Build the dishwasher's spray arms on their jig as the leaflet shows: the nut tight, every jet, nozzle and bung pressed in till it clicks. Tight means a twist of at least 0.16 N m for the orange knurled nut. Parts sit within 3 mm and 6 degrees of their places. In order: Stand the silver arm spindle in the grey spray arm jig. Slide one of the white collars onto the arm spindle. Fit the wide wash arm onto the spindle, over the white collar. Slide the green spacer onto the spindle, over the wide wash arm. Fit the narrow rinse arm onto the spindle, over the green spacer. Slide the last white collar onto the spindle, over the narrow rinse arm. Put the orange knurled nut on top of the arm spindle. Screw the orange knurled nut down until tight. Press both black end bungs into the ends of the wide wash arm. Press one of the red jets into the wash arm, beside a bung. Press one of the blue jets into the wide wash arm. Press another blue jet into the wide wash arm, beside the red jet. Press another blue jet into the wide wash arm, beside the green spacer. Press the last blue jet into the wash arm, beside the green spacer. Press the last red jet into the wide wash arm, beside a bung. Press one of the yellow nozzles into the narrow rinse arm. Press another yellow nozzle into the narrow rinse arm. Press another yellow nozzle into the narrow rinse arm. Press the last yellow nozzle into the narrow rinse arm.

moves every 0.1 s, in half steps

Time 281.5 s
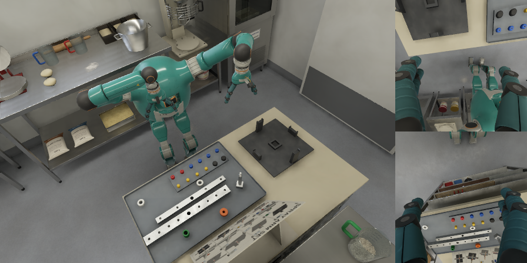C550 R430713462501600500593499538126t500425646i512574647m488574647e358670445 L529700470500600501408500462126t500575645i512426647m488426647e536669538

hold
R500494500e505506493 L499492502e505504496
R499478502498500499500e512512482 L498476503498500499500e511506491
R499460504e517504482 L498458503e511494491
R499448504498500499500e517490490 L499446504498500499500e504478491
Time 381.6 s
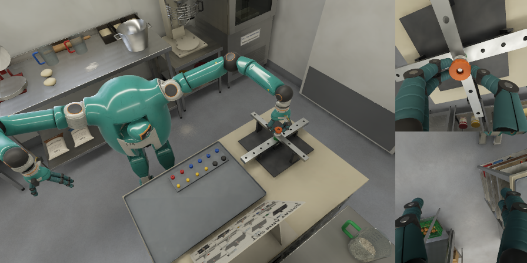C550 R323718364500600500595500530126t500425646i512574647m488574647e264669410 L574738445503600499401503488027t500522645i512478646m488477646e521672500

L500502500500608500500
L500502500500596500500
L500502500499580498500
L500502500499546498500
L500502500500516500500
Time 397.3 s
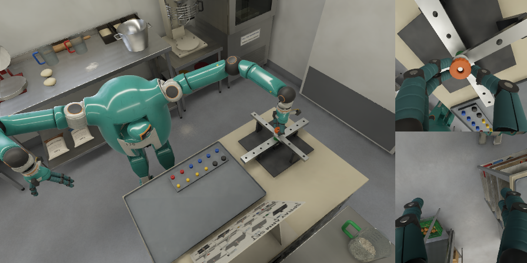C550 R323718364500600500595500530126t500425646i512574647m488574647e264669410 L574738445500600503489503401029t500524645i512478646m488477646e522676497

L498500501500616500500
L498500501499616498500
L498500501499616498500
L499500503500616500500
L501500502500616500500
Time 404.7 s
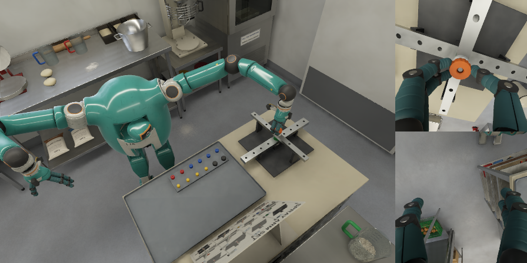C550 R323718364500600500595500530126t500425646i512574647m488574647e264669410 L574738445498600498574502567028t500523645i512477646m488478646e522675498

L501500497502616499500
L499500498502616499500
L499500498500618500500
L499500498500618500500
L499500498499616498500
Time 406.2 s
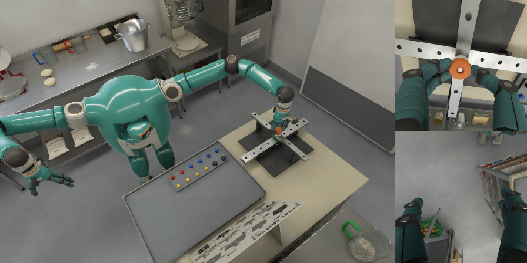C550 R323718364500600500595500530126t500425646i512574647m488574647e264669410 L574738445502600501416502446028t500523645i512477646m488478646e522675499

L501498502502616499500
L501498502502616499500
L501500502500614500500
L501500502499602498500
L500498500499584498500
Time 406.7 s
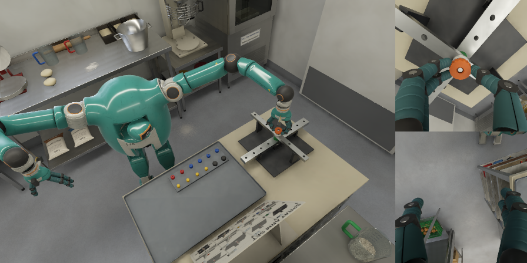C550 R323718364500600500595500530126t500425646i512574647m488574647e264669410 L574738445502600499411502546028t500523645i512477646m488478646e521674500

L500498500500550500500
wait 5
L500498500
hold
hold
Lt500495498i500505499m500503499
Lt500501500i500501500m500501500
Lt500501500i500498500m500498500
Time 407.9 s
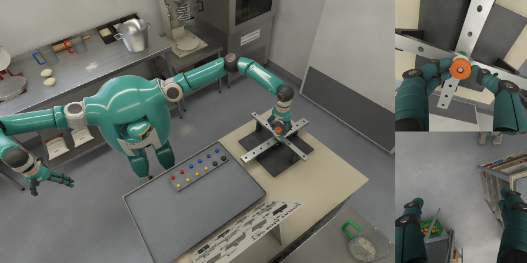C550 R323718364500600500595500530126t500425646i512574647m488574647e264669410 L574738445501600498424502564031t500525645i512476647m488477646e521674500

Lt500502500i500497500m500497500
Lt500503500i500496500m500496500
Lt500504500i500496500m500496500
Lt500504500i500498500
Li500499500
Lm500499500
Li500499500
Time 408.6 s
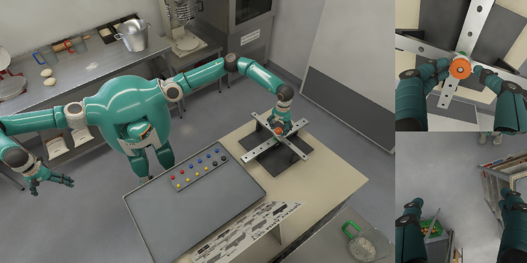C550 R323718364500600500595500530126t500425646i512574647m488574647e264669410 L574738445501600498424502564041t500530645i512472647m488472646e521674500

L500500500500482500500
L500500500500450500500
L500500500500418500500
L499500498500398500500m500499501
L499500498499388503500
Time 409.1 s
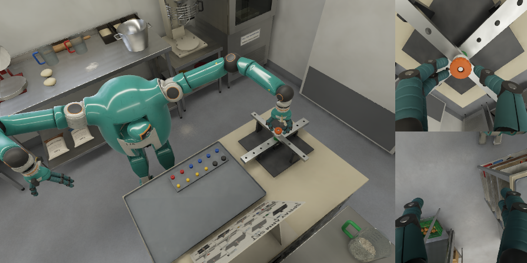C550 R323718364500600500595500530126t500425646i512574647m488574647e264669410 L574738445502600500401502514041t500530645i512471647m488471646e521674500

L501500497499384503500
L501500497500384500500
L501500497500384500500
L502498499500384500500
L502500499500384500500
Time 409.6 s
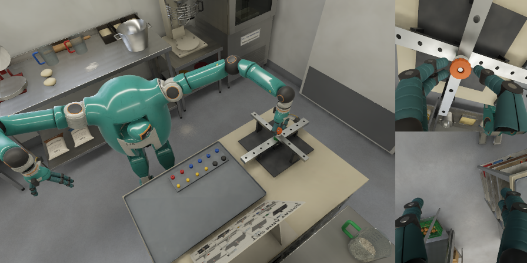C550 R323718364500600500595500530126t500425646i512574647m488574647e264669410 L574738445502600502442502418042t500530645i512471647m488471647e522676498

L500500500498384501500
L500500500499384503500
L503500501501384502500
L502500499500384500500
L501500502500384500500
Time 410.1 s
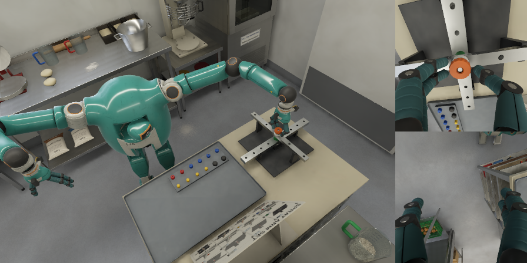C550 R323718364500600500595500530126t500425646i512574647m488574647e264669410 L574738445499600502546502411042t500530645i512471647m488471647e523678497

L501500502500384500500
L501500502499384503500
L501500502499384503500
L501500502500384500500
L501500502500384500500
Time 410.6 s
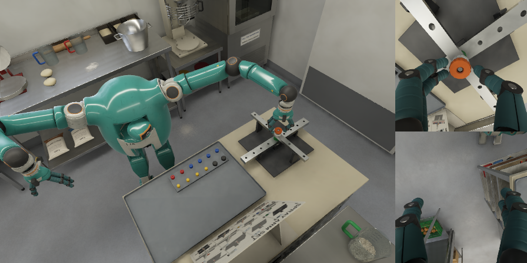C550 R323718364500600500595500530126t500425646i512574647m488574647e264669410 L575738445498600500600502501042t500530645i512471647m488471647e523677498

L498500501500384500500
L498500501501384502500
L498500501499384503500
L498500501498384501500
L498500501500384500500
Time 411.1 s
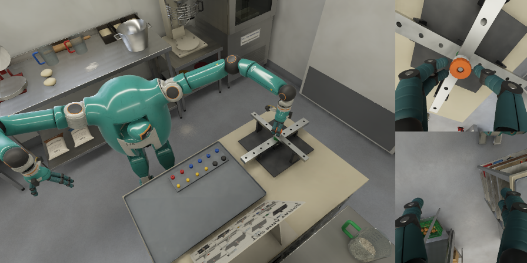C550 R323718364500600500595500530126t500425646i512574647m488574647e264669410 L574738445499600498544502590042t500530645i512471647m488471647e522675499

L498500501500384500500
L500500500498392501500
L500500500498406501500
L500500500501434502500
L500500500500470500500
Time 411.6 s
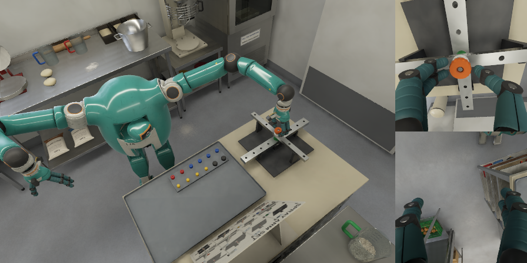C550 R323718364500600500595500530126t500425646i512574647m488574647e264669410 L574738446501600498457502590042t500530645i512471647m488471647e521674500

L500500500500492500500
hold
hold
Lt500495500i500505500m500506500
hold
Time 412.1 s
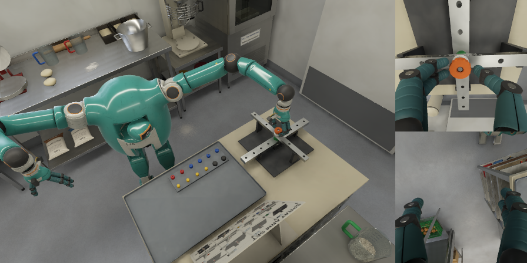C550 R323718364500600500595500530126t500425646i512574647m488574647e264669410 L574738446501600498454502589037t500528645i512473647m488473647e521674500

Lt500495500i500505500m500506500
Lt500499500i500501500m500502500
Lt500496499i500503499m500504499
Lt500494498i500504499m500505498
L500500500500518500500
L500500500500550500500
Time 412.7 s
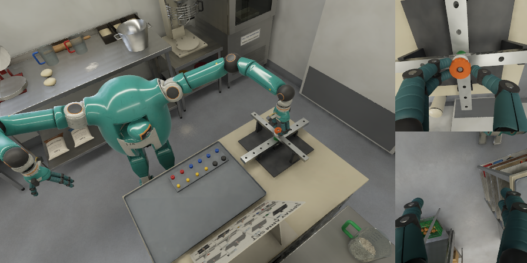C550 R323718364500600500595500530126t500425646i512574647m488574647e264669410 L574738446501600498463502593030t500524645i512477646m488477646e521674500

L502500499499582498500t500495499
L502500499499604498500
L502498499500612500500
L502500499502614499500
L502500499501616497500
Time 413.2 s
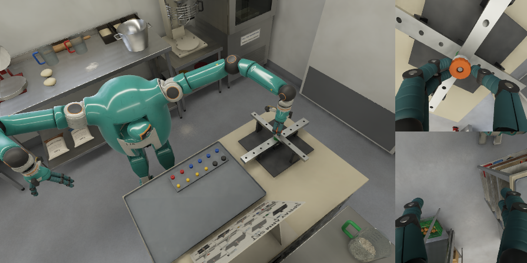C550 R323718364500600500595500530126t500425646i512574647m488574647e264669410 L574738445499600498558502581030t500524645i512477646m488477646e522676499

L501500497500616500500
L501500497500616500500
L501500497499616498500
L499500498501616497500
L499500498502616499500
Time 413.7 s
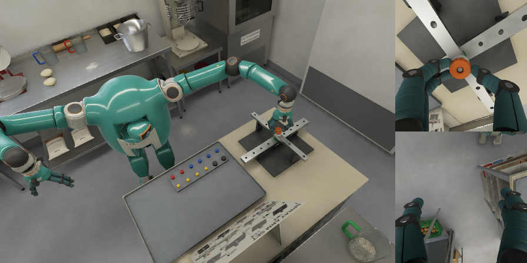C550 R323718364500600500595500530126t500425646i512574647m488574647e264669410 L574738445498600500599502485030t500524645i512477646m488477646e523678498

L499500498500618500500
L499500498500616500500
L499500498501616497500
L497500499499616498500
L497500499500616500500e497488502
